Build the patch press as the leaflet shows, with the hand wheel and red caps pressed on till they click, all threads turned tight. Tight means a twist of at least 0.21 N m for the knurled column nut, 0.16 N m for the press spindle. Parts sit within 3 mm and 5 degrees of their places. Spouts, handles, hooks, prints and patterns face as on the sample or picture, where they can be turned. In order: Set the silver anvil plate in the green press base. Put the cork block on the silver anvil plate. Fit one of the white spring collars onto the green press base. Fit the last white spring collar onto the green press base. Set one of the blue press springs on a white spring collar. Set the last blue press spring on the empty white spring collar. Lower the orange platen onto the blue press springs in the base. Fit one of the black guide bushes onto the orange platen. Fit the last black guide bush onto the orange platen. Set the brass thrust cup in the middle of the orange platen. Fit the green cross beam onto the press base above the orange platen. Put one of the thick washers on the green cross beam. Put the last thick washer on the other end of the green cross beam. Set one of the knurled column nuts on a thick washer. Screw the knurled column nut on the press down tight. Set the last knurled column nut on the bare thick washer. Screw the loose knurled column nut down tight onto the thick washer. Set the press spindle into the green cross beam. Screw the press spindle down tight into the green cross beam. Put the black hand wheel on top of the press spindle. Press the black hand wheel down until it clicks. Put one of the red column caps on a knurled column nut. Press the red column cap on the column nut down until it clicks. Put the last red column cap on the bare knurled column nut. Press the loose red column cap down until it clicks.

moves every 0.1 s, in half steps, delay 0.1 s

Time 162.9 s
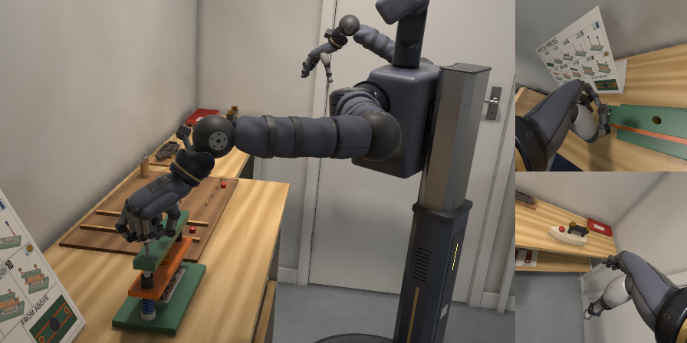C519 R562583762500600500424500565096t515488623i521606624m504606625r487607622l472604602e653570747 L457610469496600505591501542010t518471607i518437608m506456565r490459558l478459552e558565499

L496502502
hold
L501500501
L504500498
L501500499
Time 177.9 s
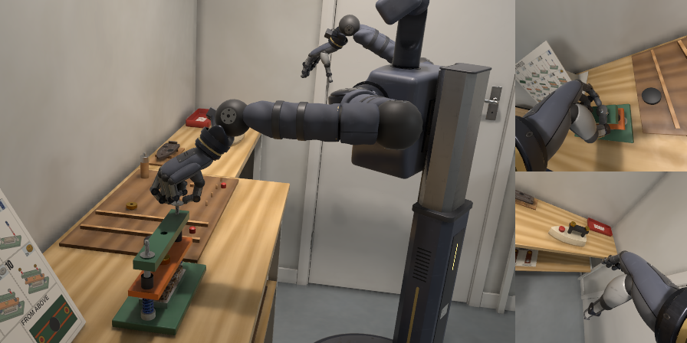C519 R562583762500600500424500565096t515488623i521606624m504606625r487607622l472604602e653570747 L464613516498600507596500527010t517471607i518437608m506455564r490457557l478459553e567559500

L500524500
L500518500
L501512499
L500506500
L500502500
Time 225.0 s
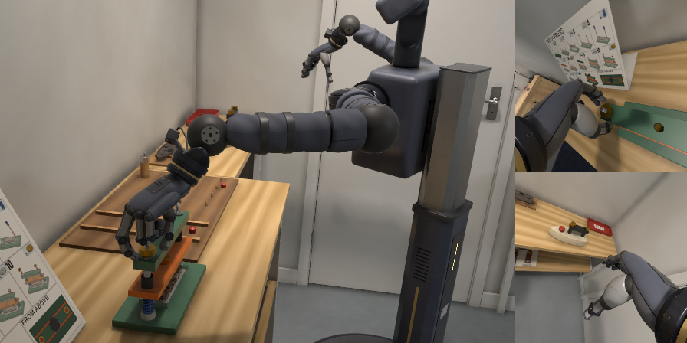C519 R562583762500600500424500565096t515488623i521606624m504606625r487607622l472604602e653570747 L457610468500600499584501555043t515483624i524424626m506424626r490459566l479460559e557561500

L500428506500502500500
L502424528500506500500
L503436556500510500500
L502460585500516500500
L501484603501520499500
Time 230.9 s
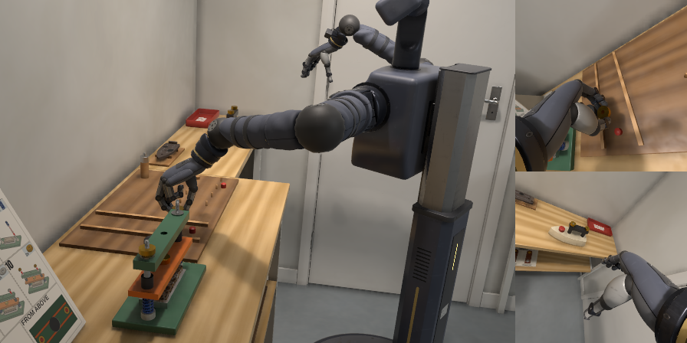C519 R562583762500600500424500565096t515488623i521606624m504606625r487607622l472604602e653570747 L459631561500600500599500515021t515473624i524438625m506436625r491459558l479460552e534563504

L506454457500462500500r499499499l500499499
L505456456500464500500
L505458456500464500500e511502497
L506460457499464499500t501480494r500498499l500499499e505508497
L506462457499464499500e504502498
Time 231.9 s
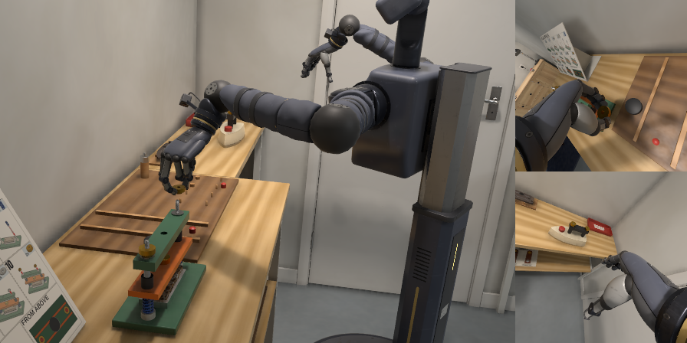C519 R562583762500600500424500565096t515488623i521606624m504606625r487607622l472604602e653570747 L462609538500600501566500575021t516473624i524438625m506436625r490457556l478458550e539563502

L506470457499464499500
L506472457500464500500
L505474456500464500500e500478503
L505478456500462500500e497468506
L506482457499464499500e497470506
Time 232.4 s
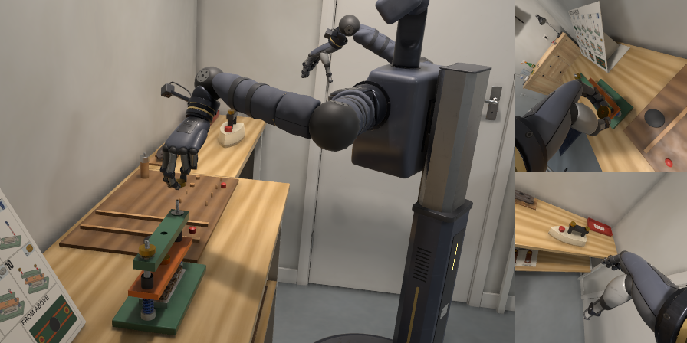C519 R562583762500600500424500565096t515488623i521606624m504606625r487607622l472604602e653570747 L463602526500600501538499593021t516473624i524438625m506436625r490457556l478458550e539559503

L505488461499466499500e497472506
L504498466500470500500e499468507
L504508471499476501500e502468507
L503514481499484501500e503474505
L501518490500492500500e502482504
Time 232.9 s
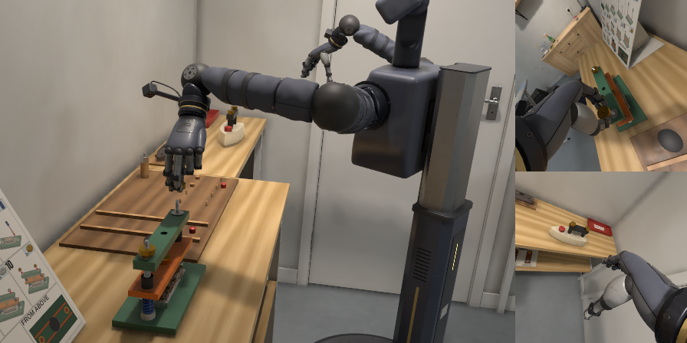C519 R562583762500600500424500565096t515488623i521606624m504606625r487607622l472604602e653570747 L464601517500600500511500599021t516473624i524438625m506436625r490457556l478458550e539551505

L500512497
hold
L500500500
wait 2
L500502500
L499506499
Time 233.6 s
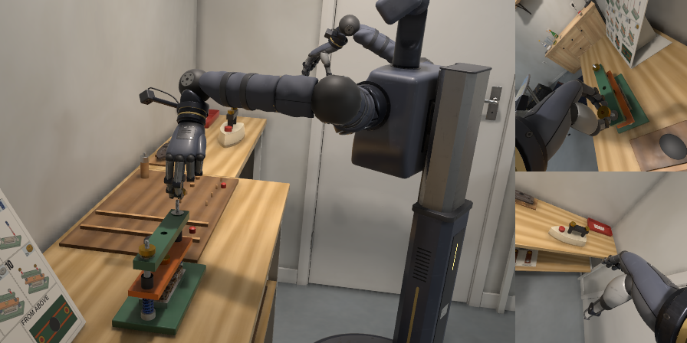C519 R562583762500600500424500565096t515488623i521606624m504606625r487607622l472604602e653570747 L464603516500600500509500600021t516473624i524438625m506436625r490457556l478458550e539550505

L499510499
L500510497
L501510499
L500510500
L500512500
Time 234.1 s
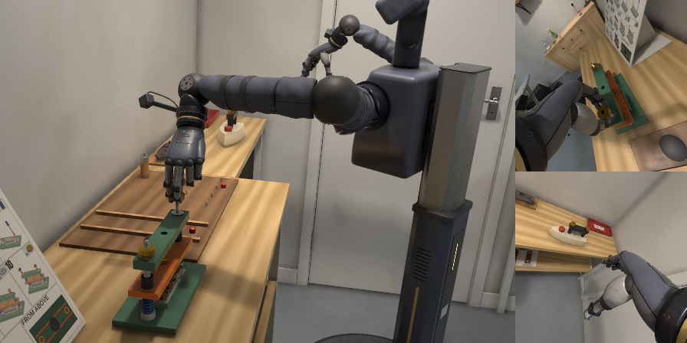C519 R562583762500600500424500565096t515488623i521606624m504606625r487607622l472604602e653570747 L464606516500600500509500600021t516473624i524438625m506436625r490457556l478458550e538551505

L500514500
L501512499
L501510499
L500510500t500479494m499509497
L500510500
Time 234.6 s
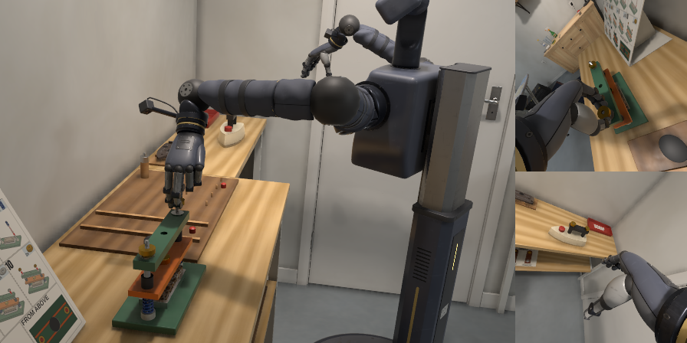C519 R562583762500600500424500565096t515488623i521606624m504606625r487607622l472604602e653570747 L464609516500600500509500600021t516473624i524438625m506436625r490457556l478458550e538551505

L501510499
L501510499
hold
hold
hold
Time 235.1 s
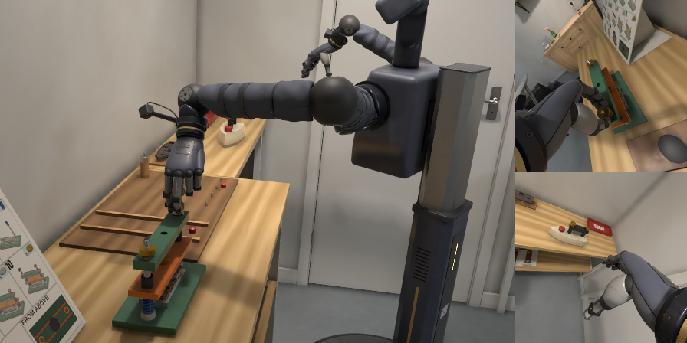C519 R562583762500600500424500565096t515488623i521606624m504606625r487607622l472604602e653570747 L464611516500600500509500600021t515473624i524438625m506437625r490457556l478458550e538551505

L501502499500544500500
L501502499500588500500
L503502500500608500500
L501502499500608500500
L501502499500602500500
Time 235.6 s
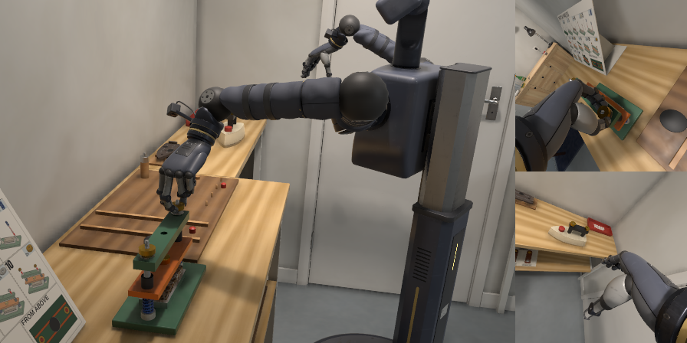C519 R562583762500600500424500565096t515488623i521606624m504606625r487607622l472604602e653570747 L464611516501600500571499570021t516473624i524438625m505437625r490457556l478458550e555548503

L501502499501594501500
L503502497501586501500
L503502497501580501500
L501502496499576501500e518548489
L501502496499578501500t499481494e505594483
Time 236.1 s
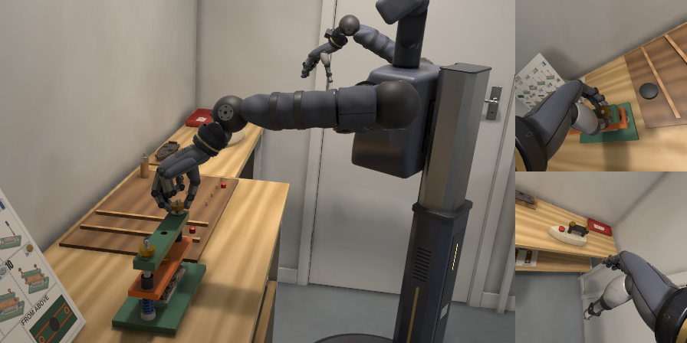C519 R562583762500600500424500565096t515488623i521606624m504606625r487607622l472604602e653570747 L464611517501600500600499500021t516472624i524437626m505436625r490457556l478458550e566554501

L501502496500584500500e483630482
L501502496501580501500
L498502496501550501500
L500500497500518500500
hold
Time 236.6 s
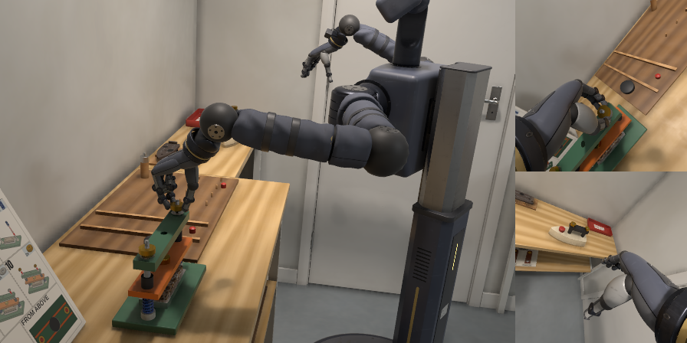C519 R562583762500600500424500565096t515488623i521606624m504606625r487607622l472604602e654569747 L464611517500600500587500450021t516472624i524437626m505436626r490457556l478458550e562572499

hold
Lt498487496i499508497m500507497
Lt499496499i500502499m500502499
Lt500501500i500499500m500499500e500506500
Lt500502500i499498500m500498500
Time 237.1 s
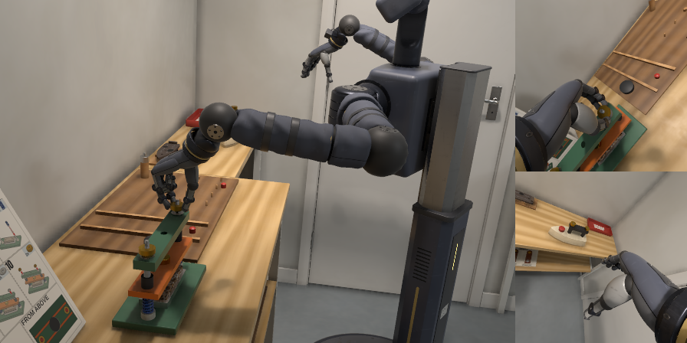C519 R562583762500600500424500565096t515488623i521606624m504606625r487607622l472604602e654570747 L464611516500600500587500450023t516473624i525436625m505435626r490457556l478458550e562573499

L500498497500498500500t500503500i499497500m500497500
L500500497500492500500t500504500i499495500m500495500
L500500497500462500500t499512500i500485500m500487500r500501502l500501501
L500500500499432499500t499516500i500480499m500483500r500502506l500502505e528460501
L500498503500418500500t499512500i500486499r500502504l500502504
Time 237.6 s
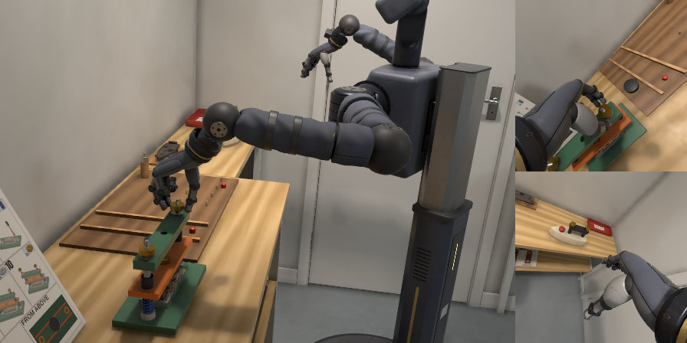C519 R562583762500600500424500565096t515488623i521606624m504606625r487607622l472604602e653570747 L464611516501600500597499475048t515484624i524421626m505422626r490458558l478459552e565568499

L500498503500416500500m501494499r500502506l501501506e511462502
L500500503500416500500t500502500i500500501r500501505
L497500500500412500500i500501500r500501505l501500504e472476502
L499500499500406500500i500501500r500500502
L499500499500400500500r500500501
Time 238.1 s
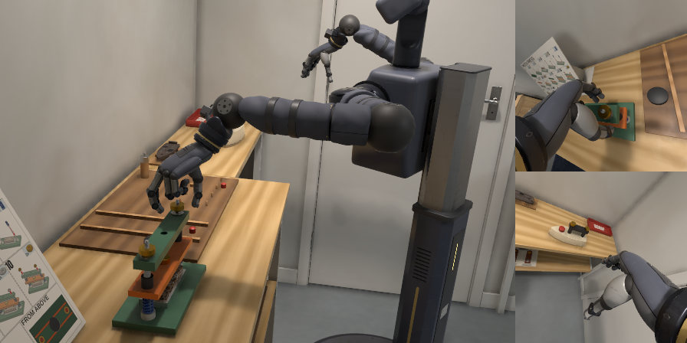C519 R562583762500600500424500565096t515488623i521606624m504606625r487607622l472604602e653570747 L464611516501600500585499552060t515491624i524416625m506416625r490460565l479461559e561560500

L499500501500396500500e411492509
L499500501500392500500
L499500499499392499500
L500502500499422499500
L501502501500466497500
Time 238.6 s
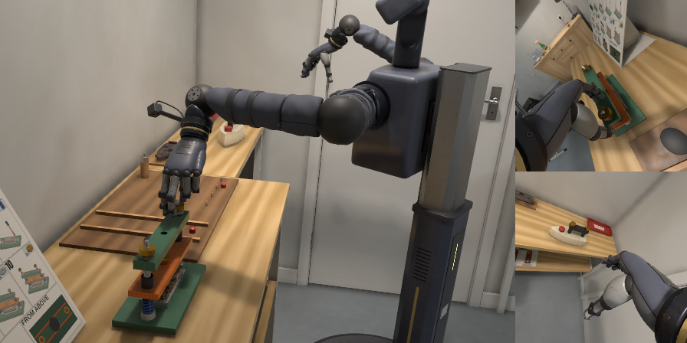C519 R562583762500600500424500565096t515488623i521606624m504606625r487607622l472604602e653570747 L464611516500600500512500599060t515491624i524416625m506416625r490460566l479461559e539559503

L503498500501492499500
L503498500
hold
L498504496
L498506490
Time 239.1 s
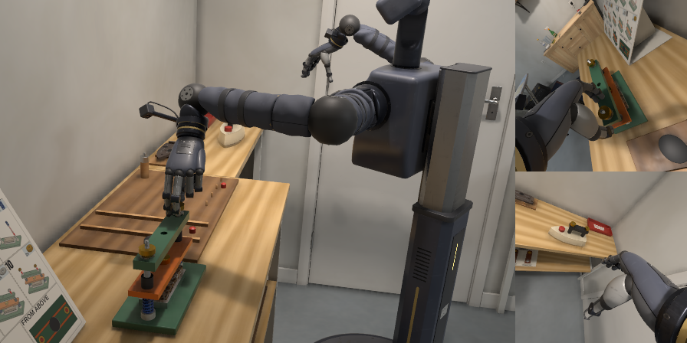C519 R562583762500600500424500565096t515488623i521606624m504606625r487607622l472604602e653570747 L464611516500600500509500600060t515491624i524416625m506416625r490460566l479461559e538560503

L483504480
L459502474
L466502475
L495502482
L524498492
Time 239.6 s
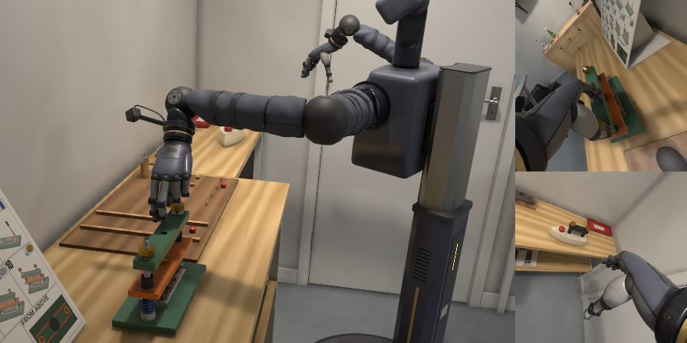C519 R561583762500600500424500565096t515488623i521606624m504606625r487607622l472604602e653570747 L458612510501600501509499600060t515491624i524416625m506416625r490460566l479461559e536560504

L537498507
L540500504
L538500488t494499500
L527500470t493496500
L512500460t494493500
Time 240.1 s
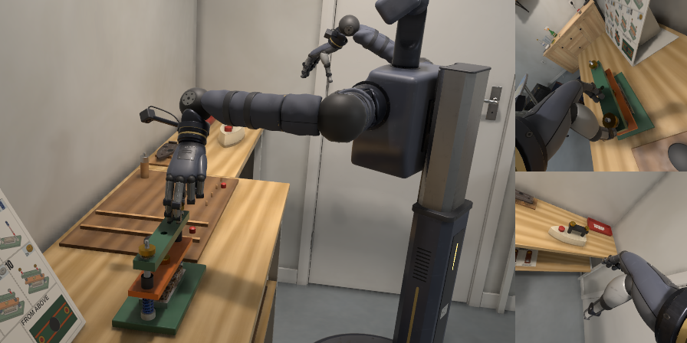C519 R562583762500600500424500565096t515488623i521606624m504606625r487607622l472604602e653570747 L467612509500600500509500600066t515497624i524416625m506416625r490460566l479461559e543558502

L491500459t497491500
L472500472t501490500
L461502492t504492500
L460502512t506495500
L472502531t508500501
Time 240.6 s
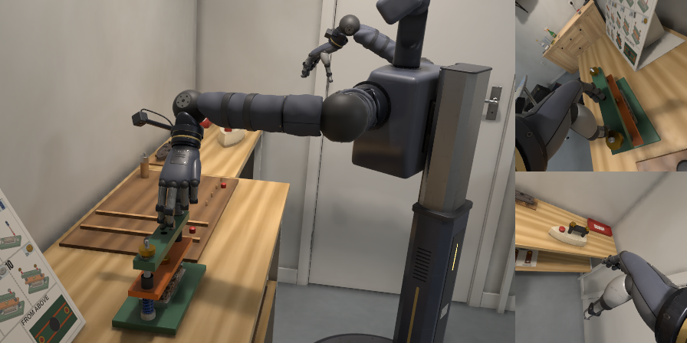C519 R562583762500600500424500565096t515488623i521606624m504606625r487607622l472604602e653570747 L461612503500600501509499600052t509483623i524416625m506416625r490460566l479461559e540558503

R501500501 L488502543t508505501
L508502542t506510501
L529502534t501515501
L540500512t496515501
R501500501 L543500488t492511500
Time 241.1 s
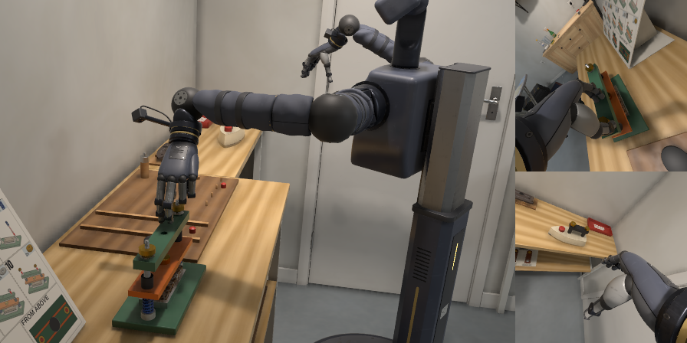C519 R562583762500600500424500565096t515488623i521606624m504606625r487607622l472604602e654570747 L463612511500600500509500600061t523492624i524416625m506416625r490460566l479461559e540558503

L530500470t491505500
L512502460t491499500
L488502462t494494500
L472500472t498490500
L463500491t503489501
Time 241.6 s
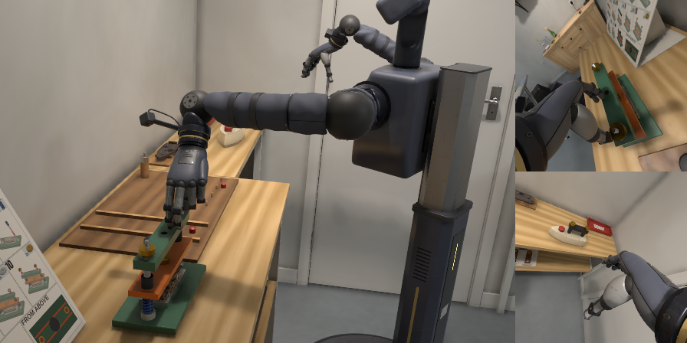C519 R562583762500600500424500565096t515488623i521606624m504606625r487607622l472604602e653570747 L465612503501600500509500600067t505498623i524416625m506416625r490460566l479461559e543557502

R497500497 L460502512t509490501
L468502530t513495501
R497502503 L481504545t514502501
R500502506 L505504545t512509502
L528504538t506515502
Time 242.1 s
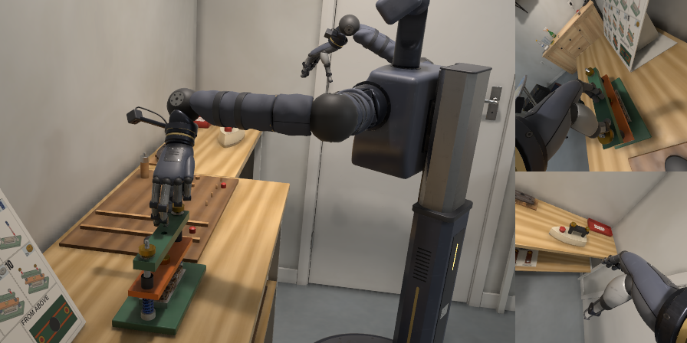C519 R562583762500600500424500565096t515488623i521606624m504606625r487607622l472604602e653570747 L460612509500600501509499600048t521479624i524416625m506416625r490460566l479461559e537558504

L540502515t499515501
R501498499 L543500488t495512500e539500489
L529500467t493507499e534496493
L511500458t492500500e522496496
L491500462t492493500
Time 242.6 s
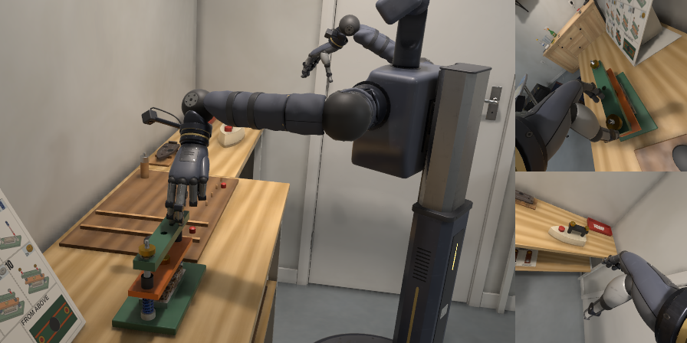C519 R562583762500600500424500565096t515488623i521606624m504606625r487607622l472604602e653570747 L467612507500600501510499600072t516503624i524416625m506416625r490460566l479461559e544557502

L471500469t497490500
L461502486t503488500
R497500497 L458502508t509489501
L468504530t514493502
L480504546t516500502
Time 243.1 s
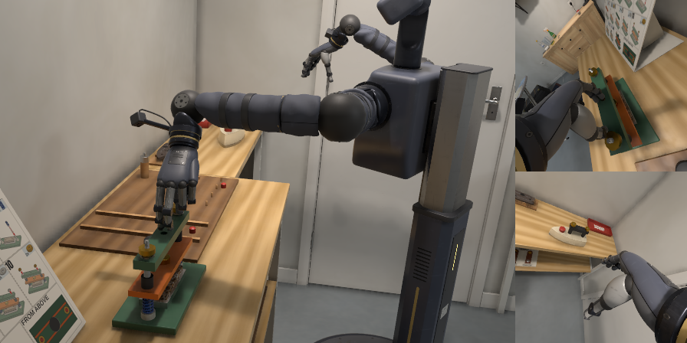C519 R562583761500600500424500565096t515488623i521606624m504606625r487607622l472604602e653570747 L461612504500600501509499600050t509481623i524416625m506416625r490460566l479461559e539558503

R500502506 L504504547t512508501
L526506537t506514501
R504500501 L540502512t499515501
R501498499 L542500486t496511500
R500498497 L531500469t494507500
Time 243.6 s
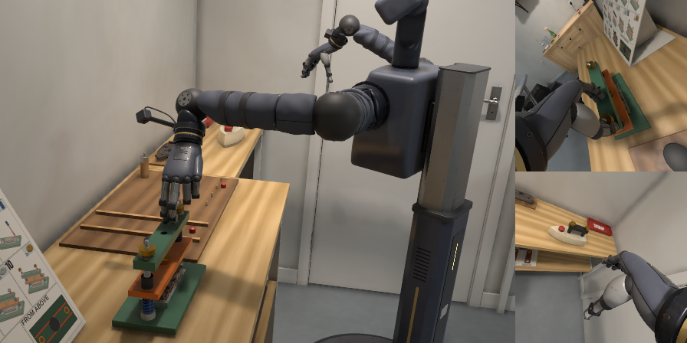C519 R562583762500600500424500565096t515488623i521606624m504606625r487607622l472604602e654570747 L465613510500600500509500600065t525496624i524416625m506416625r490460566l479461559e542557503

L512500460t492500500
L489500461t491494500
L471500466t494489500
L461502484t502487501
L456502507t509489501
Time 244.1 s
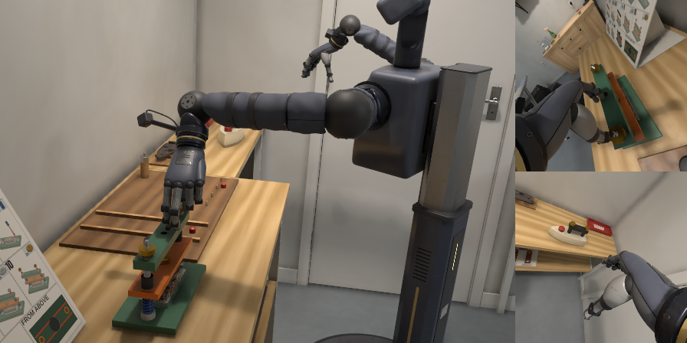C519 R562583762500600500424500565096t515488623i521606624m504606625r487607622l472604602e653570747 L464612503501600500510500600063t503494623i524416625m506416625r490460566l479461559e542557502

L458504514t514492501
R497504503 L459504509t518498502
R499502504 L473504524t515503501
R501500501 L494500548t504504500e476514506
R503498500 L524498554t498504500
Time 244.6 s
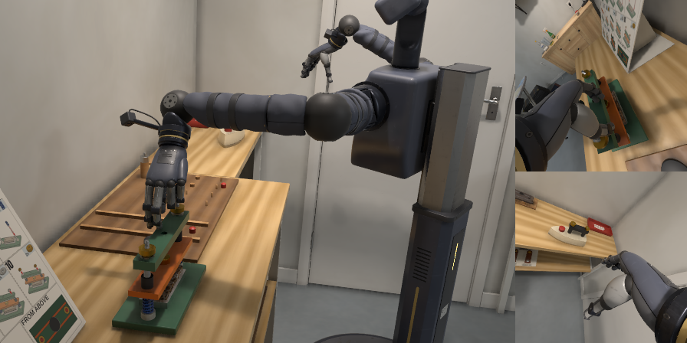C519 R562583762500600500424500565096t515488623i521606624m504606625r487607622l472604602e654570747 L456613509501600500509499600056t520487624i524416625m506416625r490460566l479461559e534559504

R501500499 L549498541t495504500
L545500527
L521500519
hold
R497500500
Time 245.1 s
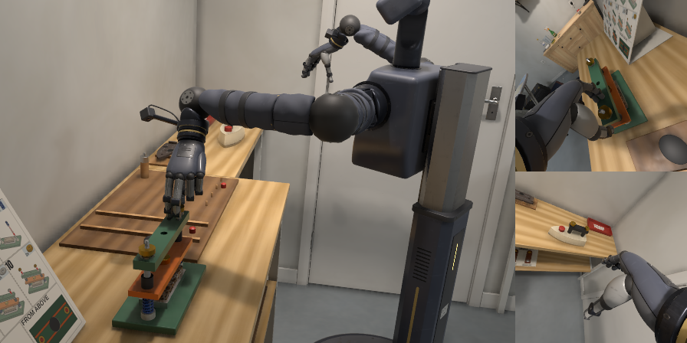C519 R562583762500600500424500565096t515488623i521606624m504606625r487607622l472604602e653570747 L464613516500600500509500600060t515491624i524416625m506416625r490460566l479461559e538559503

hold
hold
Lt500498500i500502500m500501500
Lt500494500i500505500m500505500
Li500505500
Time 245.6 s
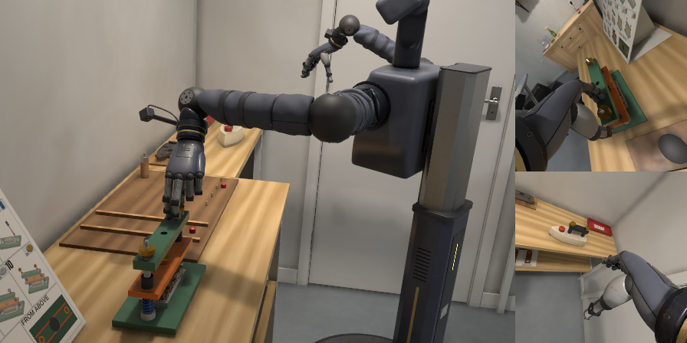C519 R562583762500600500424500565096t515488623i521606624m504606625r487607622l472604602e653570747 L464613516500600500509500600056t515489624i524418625m506417625r490460566l479461559e538559503

L500500500t500495500i500505500m500505500
Lt500496500i500505500m500505500
Lt500496500i500505500
Li500504500m500504500
Lt500496500i500505500m500504500
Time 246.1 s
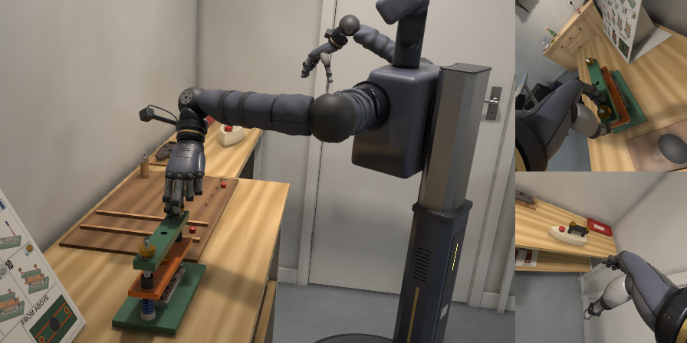C519 R562583762500600500424500565096t515488623i521606624m504606625r487607622l472604602e653570747 L464613516500600500509500600042t515482624i524425625m506425625r490460566l479461559e538559503

Lt500496500i500504500m500504500
Li500504500m500504500
Lt500496500i500504500m500504500
Lt499496500i500504500m500504500
Lt499496500i500504500m500504500
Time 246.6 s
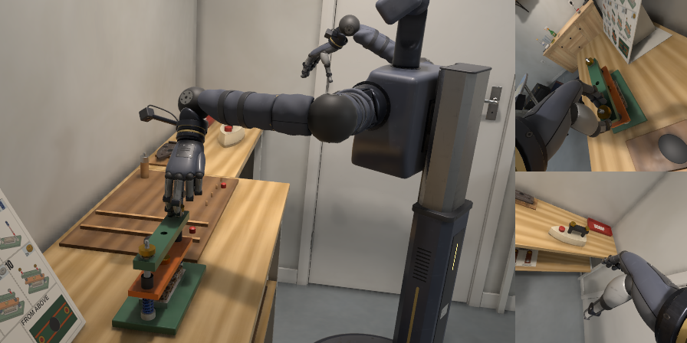C519 R562583762500600500424500565096t515488623i521606624m504606625r487607622l472604602e653570747 L464613516500600500509500600030t515477624i524432625m506431625r490460566l479461559e538559503

Lt500496500i500504500m500504500
Lt500496500i500504500m500504500
Lt500501500i500504500m500504500
Li500499500m500504500
Lt500497500i500501500m500500499
Lt501491498i499503499m500501499r500500499l500500499
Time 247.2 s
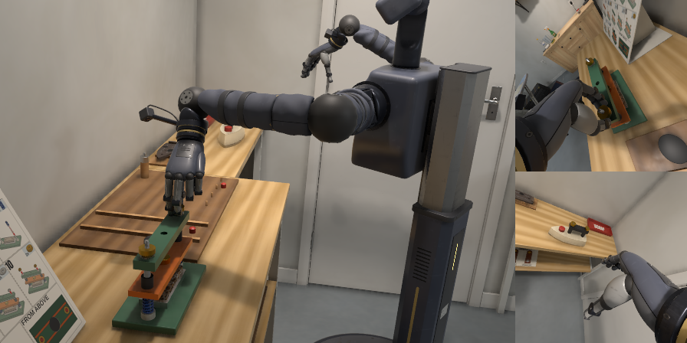C519 R562583762500600500424500565096t515488623i521606624m504606625r487607622l472604602e653570747 L464613516500600500509500600025t515476625i524435625m506436625r490460566l479461559e538559503

Lt501488498i499505499m500503499r500500497l500500497
Lt501492498i499503499m500503499
L500500500500526500500i500504499m500504499r500500497
L500500500500564500500t501492499r500500497l501499498
L501500501500588500500t500492498m500503499l501499498
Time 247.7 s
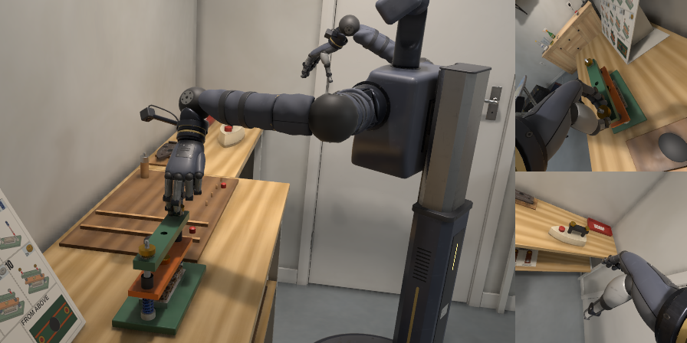C519 R562583762500600500424500565096t515488623i521606624m504606625r487607622l472604602e653570747 L464613516501600500522500597023t516474624i524435625m506436625r490460562l479461556e543557502

L501500501501594501500t498491498i499505499r500500497l501499498e587496487
L500500500501594501500t496491497m500504498r500500497l500500498
L501500499501594501500t494491497i499506498m500505498l500500498e575510495
L503500500500590500500r500499498l500500498
L503500500501586501500t492491497l500499498
